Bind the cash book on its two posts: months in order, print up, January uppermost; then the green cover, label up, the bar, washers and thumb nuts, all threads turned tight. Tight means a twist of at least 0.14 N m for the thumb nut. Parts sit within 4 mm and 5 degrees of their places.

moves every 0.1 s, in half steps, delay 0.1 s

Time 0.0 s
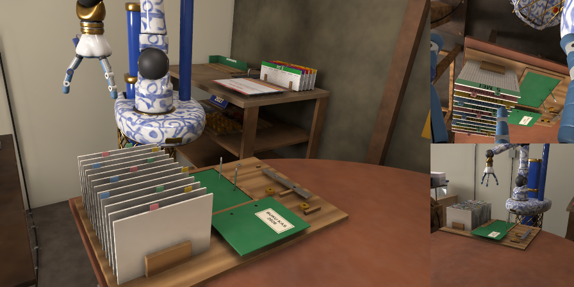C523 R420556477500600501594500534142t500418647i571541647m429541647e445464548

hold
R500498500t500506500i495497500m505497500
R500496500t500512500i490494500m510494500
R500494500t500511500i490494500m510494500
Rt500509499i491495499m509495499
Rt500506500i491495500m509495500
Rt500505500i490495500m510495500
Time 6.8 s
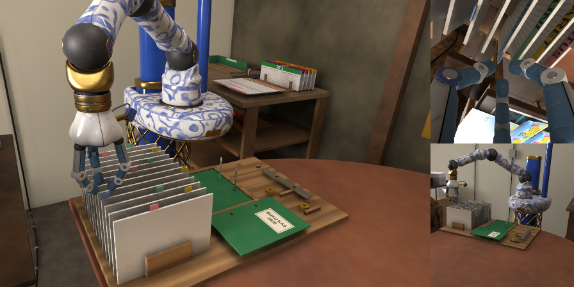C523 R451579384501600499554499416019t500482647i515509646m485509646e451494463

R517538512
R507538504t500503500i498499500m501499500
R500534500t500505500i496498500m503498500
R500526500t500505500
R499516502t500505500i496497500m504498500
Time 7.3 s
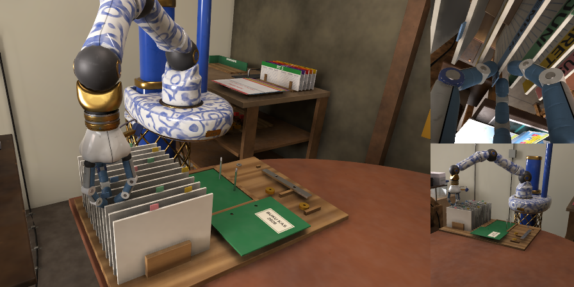C523 R454588386501600500554499416014t500485647i513508647m486508646e452495463

R500508500t500505500i496497500m504498500
R500504500t500503500i496497500
R500502500t500499500i500500499m504498501
Rt500499499i501500499m504497500
Rm505497499
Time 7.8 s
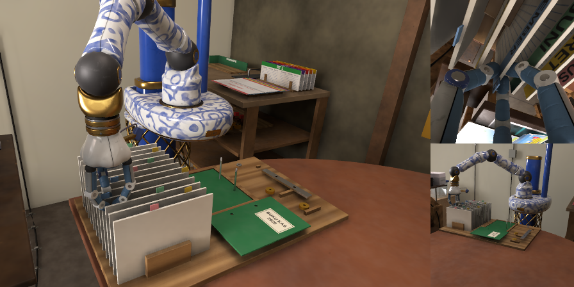C523 R454590386501600500554499416008t500488647i510506647m491506647e451496462

Rt500502499i499499500m505497499
R500494500t500511495i488493494m512492492
R500486500t500518491i480489487m519488485
R504468501t500518490i481489486m519487484
R509448505t500516491i483490488m517488487
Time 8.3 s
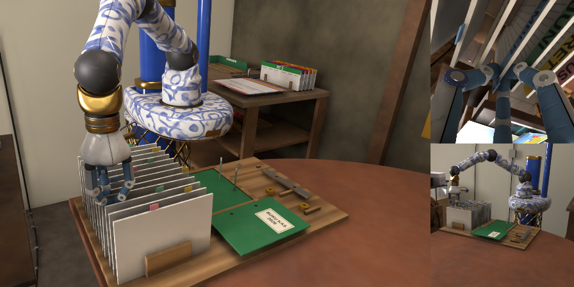C523 R454588386501600500554499416001t500489646i507505645m496504646e451496462

R519426513t500515492i485491489m515489488
R527412520503500499500i486491490m515489489
R541408529506500494500t500514493m515490489e505458529
R553410535509500486500i486491491e501464528
R562414540513500479500m514490490
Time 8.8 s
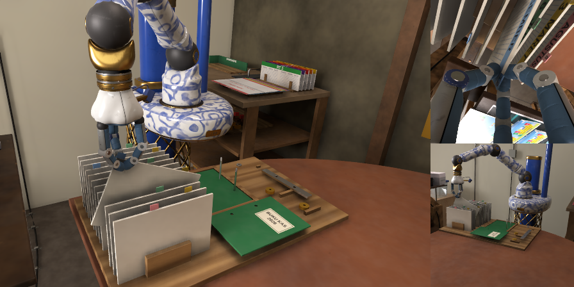C523 R461568391503600501554499416001t500489646i507505645m496504645e454486468

R571418546517498474500i487492491
R576424549518498472500m513490490
R577430552519500470500
R579438553518500472500t500513493
R581450553517500476500
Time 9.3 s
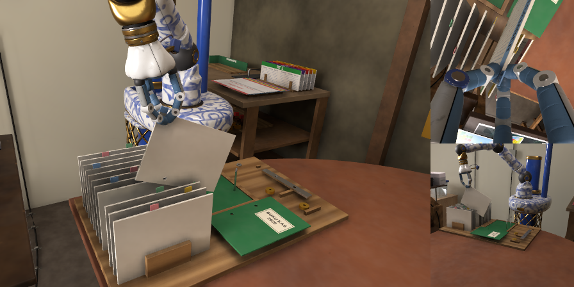C523 R480548404525596514554499416001t500489647i507505645m496505645e455478474

R583460554516500478500
R581466553513500479500
R566474542512498483500
R548482531509498486500
R528490518
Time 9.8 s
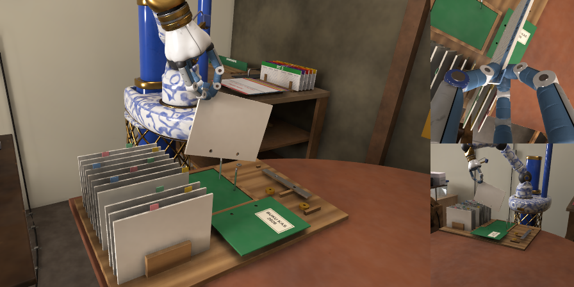C523 R500539416539589525554499416001t500489647i507505645m496504645e458473480

hold
R502498501
hold
R500500500503500499500t500514492m514490489
R498500506504506499500t500521487i478487483m522485481
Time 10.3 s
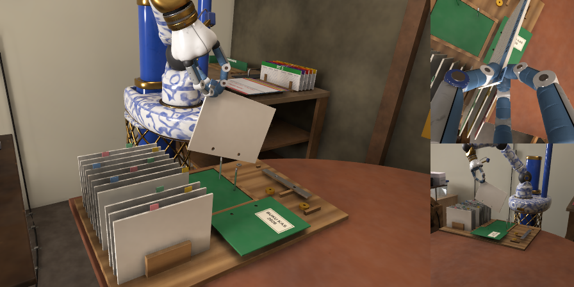C523 R502538418541587526554499416001t500489647i507505645m496504645e458472480

R494500513509514503500t500525484i474484478m526483476
R487500525519524507500i474484477
R481504538526534509500
R476506545533542509500
R473504548537544509500
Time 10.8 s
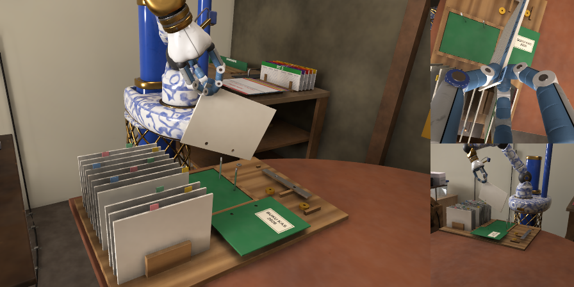C523 R500539424543585530536515408000t500490646i507504645m497504645e458470483

R473504548539544505500
R473506548539544503500e482490521
R472506550540544501500e478492520
R473510548541544497500
R473516548541542493500
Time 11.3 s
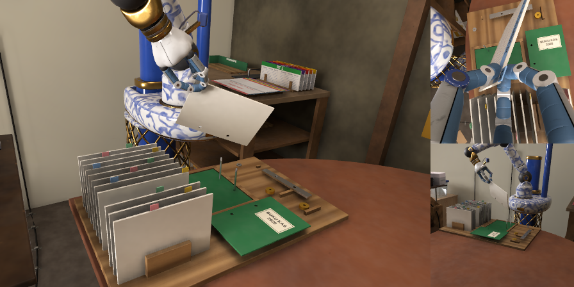C523 R493540437554575538497548412000t500490646i507504645m497504645e455467489

R473522548539542490500
R470530549538542488500
R472542550537542483500
R472552550536544481500
R472560550535544478500
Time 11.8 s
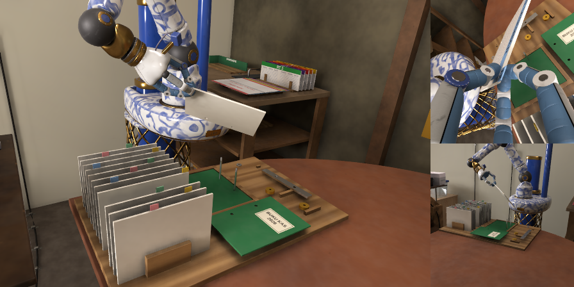C523 R487548450577554535475576440000t500490646i507504645m497505645e448466493

R472564550533542478500
R472566550530540474500
R474572550529542472500
R474580550527542469500
R477586547526542469500e397592498
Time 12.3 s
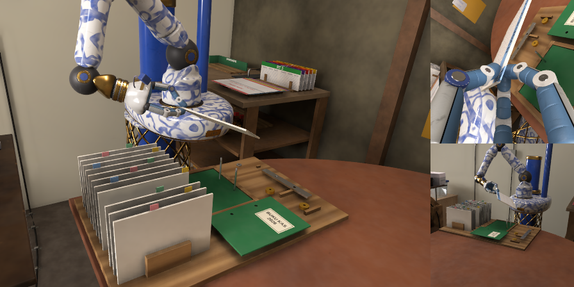C523 R481564462596526512478594474000t500490646i507504645m497505645e432475493

R481592542524542468500e392614505
R489594532520540467500
R497596520515538467500
R501590511514532473500
R502582507508524482500
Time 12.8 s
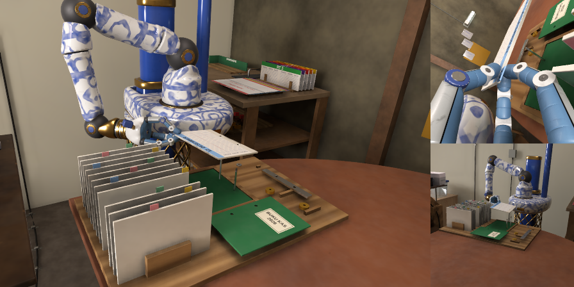C523 R478588470598496478503600496000t500490646i507504645m497505645e406507494

R503566503505514491500
R503546499
R500526500
R500512500
hold
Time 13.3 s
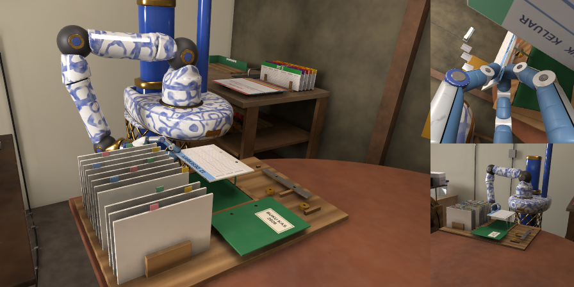C523 R478601470595491470509600499000t500490646i507504645m497505645e400527495

hold
hold
R502504501501500498500
R502508501
R502512501503500497500
R501516503505502498500
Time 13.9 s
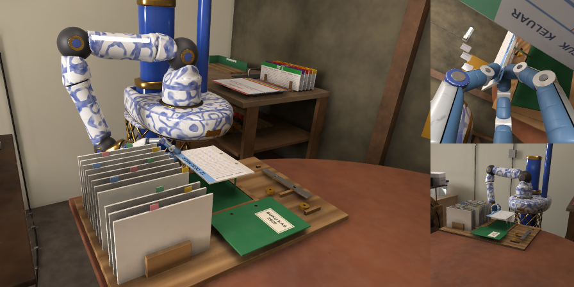C523 R479602470595491470509600499000t500490646i507504645m497505645e400529495

R502516501
R502514501
R502512501
R500508500
R500504500
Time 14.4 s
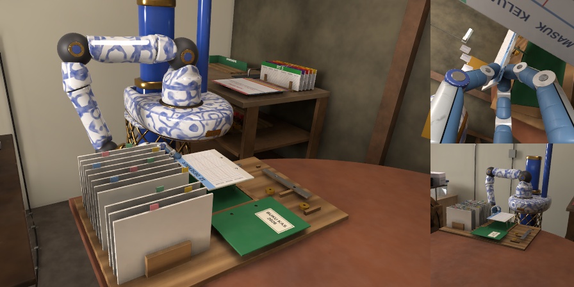C523 R479606470595491469510599502000t500490646i507504645m497505645e400533494

hold
hold
hold
R500506500499500504500
R502514501497500508500
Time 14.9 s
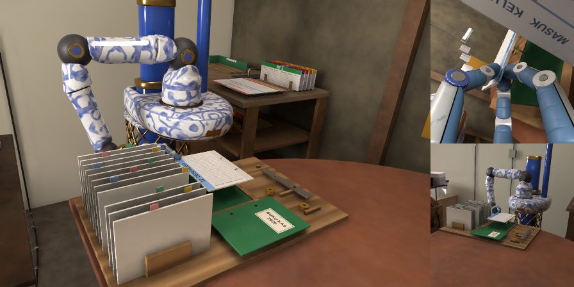C523 R479607470595491469510599502000t500490646i507504645m497505645e400533494

R502520501496500511500
R502522501497500516500t500519488i479488484m520486483
R502522501497500516500t500507497i492495496m507495496
R502518501498502512500t500499500i501500500m499500500
R500512500498502506500t500499500i501500500m499501500
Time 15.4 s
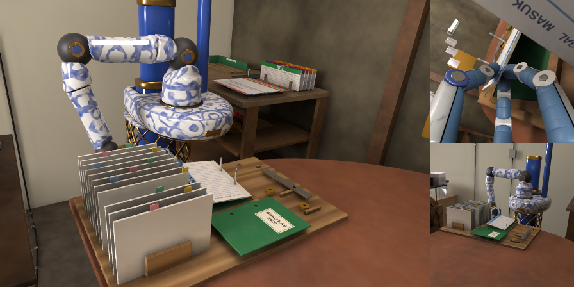C523 R479612470595501469498600499001t500489647i507505645m496505646e400533494

R499508502t500499499i502501499m499501499
R500504500t500499499m499501499
Rt500495499i505502500m494503500
Rt500494500i505502501m491503501
Rt500496500i506503502m491503501
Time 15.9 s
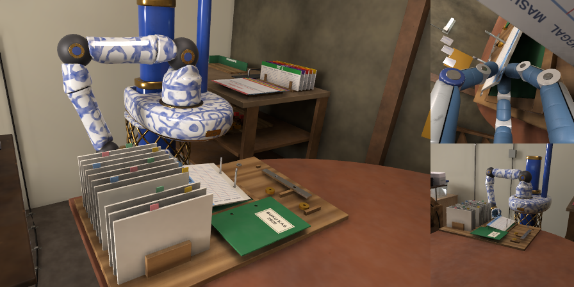C523 R479614470595503468497600498010t500484646i511507645m492508645e400533494

Rm494501501
R496500501i502501501m496500501
R490500503m497499501
R480498508
R471496511m498499500
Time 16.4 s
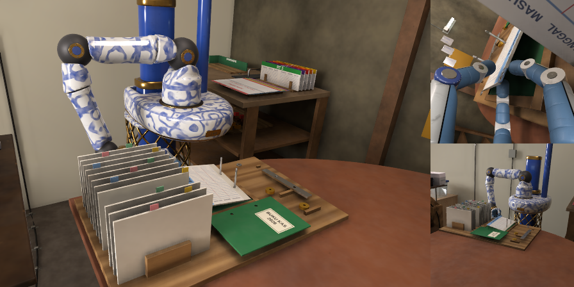C523 R478614471595503468497600498021t500482646i515509647m484510647e400533494

R464486513499500502500
R461470516m500499500
R463440515496502505500m501500500e497430528
R466408507493504508500m502500500e504394537
R470384500490506511500
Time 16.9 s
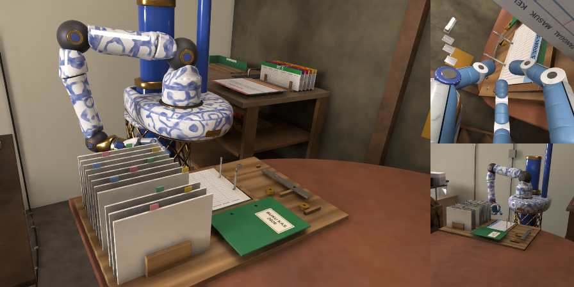C523 R469605474594505467493600496021t500482646i515510647m483509647e399524499

R474372495487506513500
R477382488484498516500
R478404478479488518500
R476438464475474523500
R474466453469462528500
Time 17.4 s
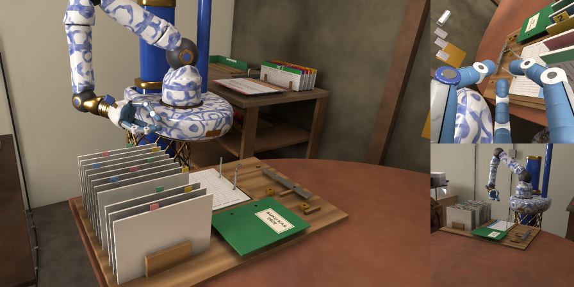C523 R462577471593515468478596482020t500482646i515509647m484509647e409490507

R476482445467454529500
R477490443466452531500
R479490444468452531500
R478490446467452533500
R478490446466452533500
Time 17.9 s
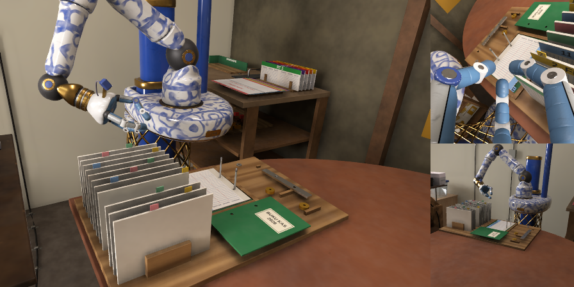C523 R455574458593537501469578445020t500482646i515509647m484509647e419483498

R478490446466454533500
R480488447467454533500
R480488449467454533500
R480490449467452533500
R482490449467452533500
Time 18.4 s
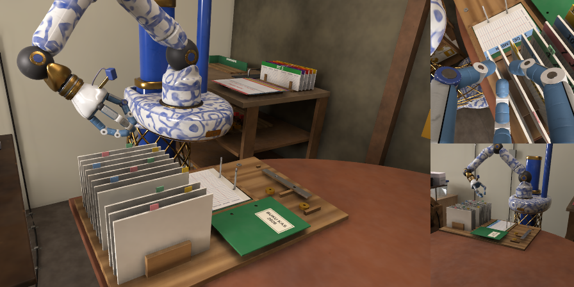C523 R449572446575563520479551417020t500482646i515509647m484509647e429480490

R482490449467452533500
R481490451466452533500
R481492451466454533500e530480498
R481490451467454535500e531478502
R479490450467452535500
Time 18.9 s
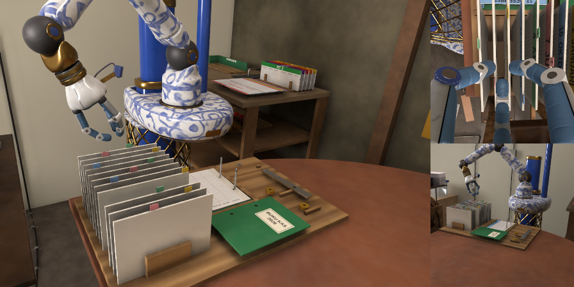C523 R442571432539589522512519403020t500482646i515509647m484509647e438476487

R481492451467452535500
R480496453467454533500
R481500456469458529500
R482516460478468522500
R483534463484480516500
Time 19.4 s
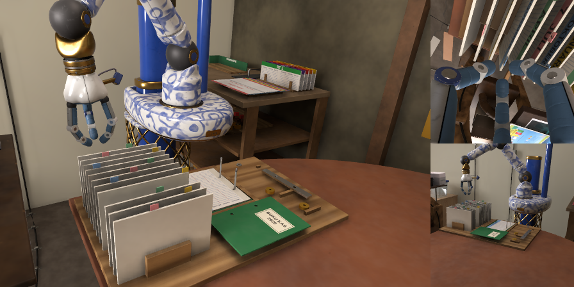C523 R436570419506600504548501412020t500482646i515509647m484509647e445471488

R486540472491490508500
R491534482
R494522492
hold
hold
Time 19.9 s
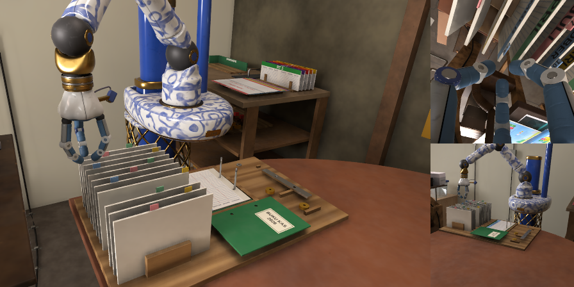C523 R433578413501600500554499416020t500482646i515509647m484509647e444475484

hold
R509516505
R516534510
R514542509
R505540504t500502500i498498500m503498500
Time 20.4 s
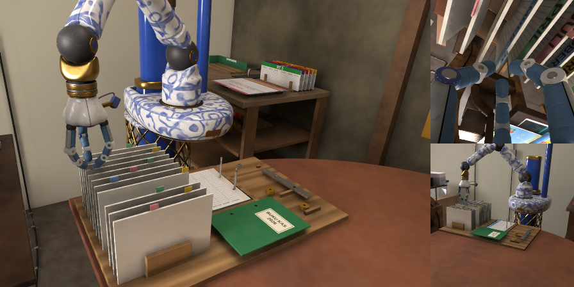C523 R435582415501600499554499416020t500482646i515509647m484509647e444475483

R502534501t500504500i496497500m505497500
R500526500t500504500i496497500
R500516500t500504501i495497500m505497500
R500510500t500504501i495497500m505497500
R500504500t500505500i495497500m505497500
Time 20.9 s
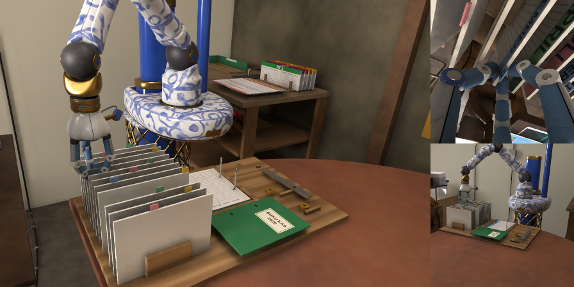C523 R436590415501600499554499416009t500486647i511506647m490506647e444478480

Rt500500499i495497499m505497499
Rt500506497i494496496m507496496
Rt500516491i483489487m517489487
Rt500524486i475485479m525484478
R500492500t500522487i478486482m522485481
R500482500t500518490i481487485m519487485
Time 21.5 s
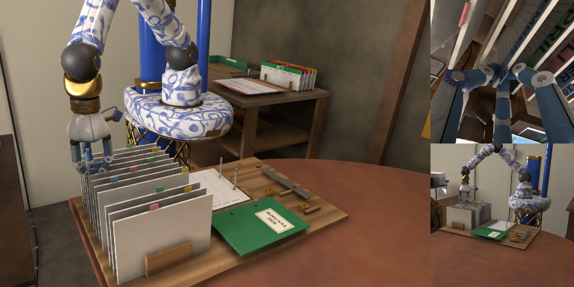C523 R435590415501600500554499416000t500490646i506504645m495504646e443478480

R505460504t500517491i482488486m517487487
R510442508t500516492i483489487m516488488
R520422515t500515492i484490488m515488489
R533410522503500497500i484490489m516490488
R547406529508500490500t500514492i485490489m515490489
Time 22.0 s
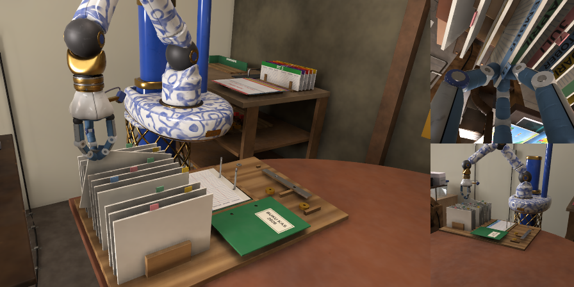C523 R438576417501600499554499416000t500489647i506504646m495504646e447472485

R557412537513500481500
R566416542517500474500i485490490e503480533
R571420546521500469500m514490490
R574426549522498467500t500514493
R578432550519498469500i486491490
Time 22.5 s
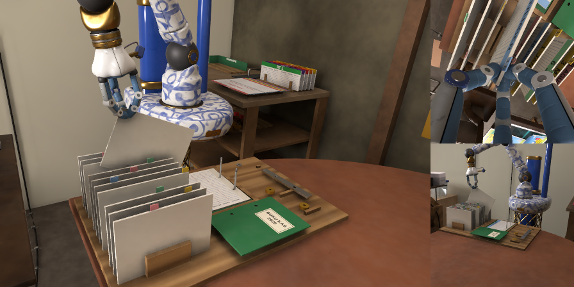C523 R455554428519597512553500415001t500489647i506504646m495504646e451464496

R581442553519500470500
R583454554518500472500
R584464552517498474500
R578468550517498476500
R560476540513500481500
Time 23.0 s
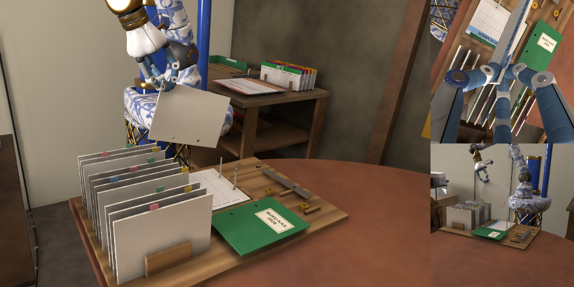C523 R474542440539589524554499416001t500489647i506504646m495504646e456460502

R541482527509500486500
R521490513
hold
hold
hold
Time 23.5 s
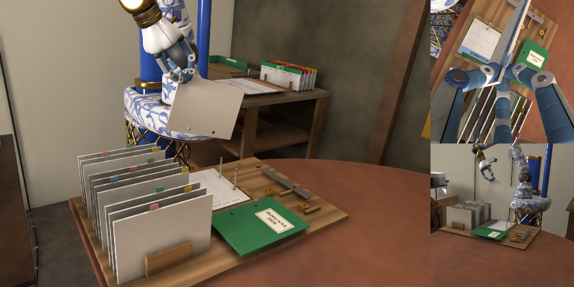C523 R484538447547584529554499416001t500489647i506504646m495504646e458458505

R499500502506508500500t500516491i483489487m517489487
R497502508513516505500t500524485i474484478m525484478
R495504513521528507500t500525484i473484476m527483476
R494504517528536510500i472483476m527483476
R493504521535542510500t500525484
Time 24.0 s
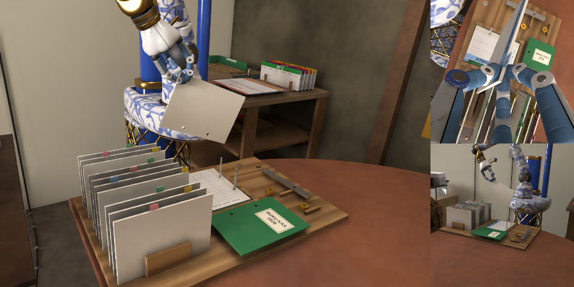C523 R484539448548582531541511409000t500490647i506504645m496504645e458458505

R493506521538544507500
R493506521539544505500
R492506523539544503500
R492506523539544498500
R490510522540542495500
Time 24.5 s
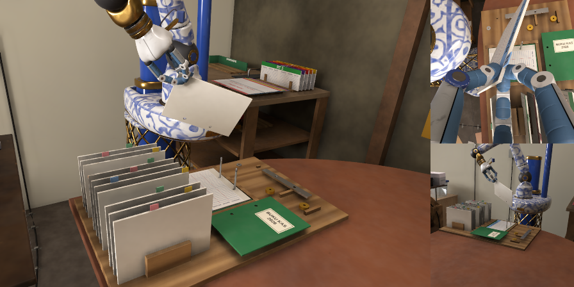C523 R482540454558573537503544410000t500490647i506504645m496504645e457459504

R490516522539542490500e471510492
R490524522539542490500e467512493
R490534524538542488500
R490544522537542483500
R490554522534542480500
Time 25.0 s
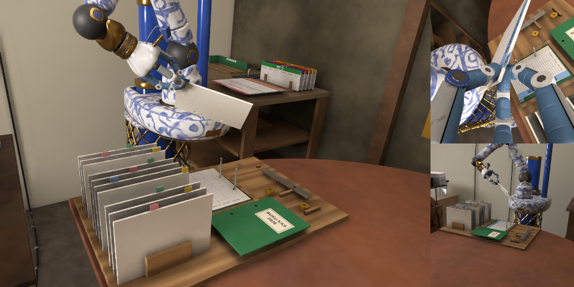C523 R481546460577554533477572435000t500490647i506504645m496504645e450462502

R490560524535542478500
R492564525534542476500
R492566525530542474500
R492572525529542472500
R492580525527542469500
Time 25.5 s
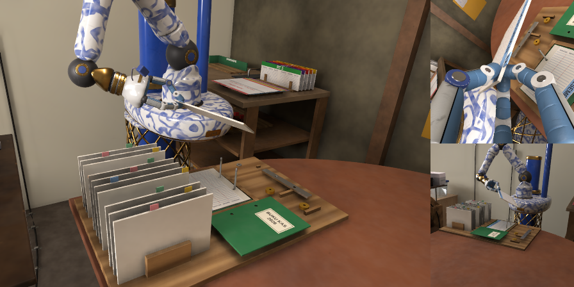C523 R479561466595527512477592469000t500490647i506504645m496504645e435472496

R494588523526542469500e400604485
R497594520522542467500e396624494
R500596517520540467500e403642500
R502594511517538468500
R504586506512528477500
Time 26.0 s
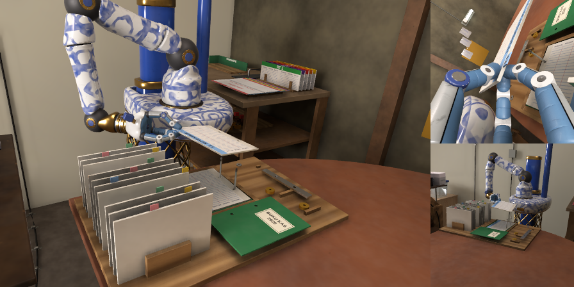C523 R478584470598498478501600494000t500490647i506504645m496504645e409501493

R505578504507520486500
R504560501504510493500
R502540501
R500520500
R500508500
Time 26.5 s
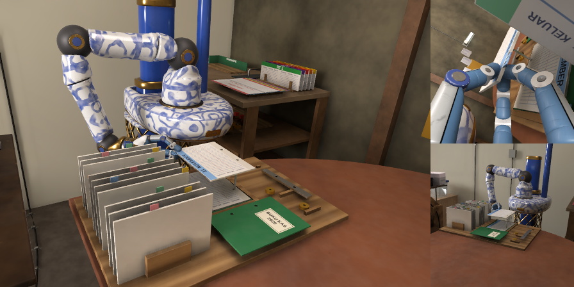C523 R479600470593490466511599499000t500490647i506504645m496504645e401527494

hold
hold
hold
R500502500
R499506502498502499500
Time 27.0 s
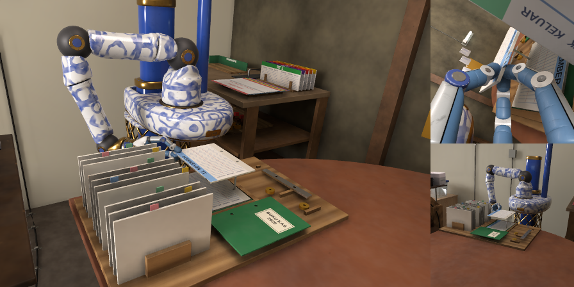C523 R479601470594490466510599499000t500490647i506504645m496504645e401528494

R499512502
R499514502498504499500
R500514500
R502514501
R502512501
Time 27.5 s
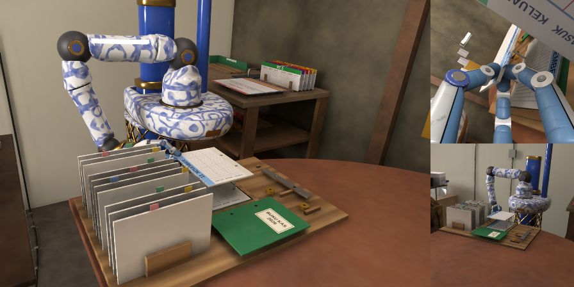C523 R479604470593490464510599498000t500490647i506504645m496504645e400531495

R500510500
R500508500
R500508500
hold
hold
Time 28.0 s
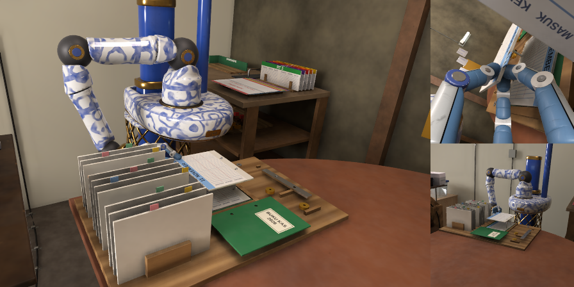C523 R479606470593490464510599498000t500490647i506504645m496504645e400534494

hold
R500506500499500504500
R500514500499500508500
R502520501498500512500
R502522501497500516500t500519488i478487483m521486483
